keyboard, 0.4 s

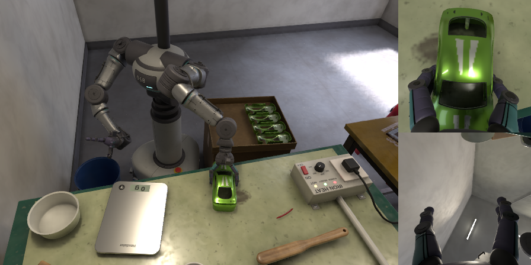R -343 743 692, -21 -68 -70, 96 0 -29, 83, tips 0 -50 96, 8 49 97, -8 49 97. L 96 717 506, -2 82 -57, -100 1 5, 65, tips 0 38 97, 8 -39 97, -8 -38 97. Camera 1491, 2 70 71, 100 -3 0

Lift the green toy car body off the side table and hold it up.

L> x15
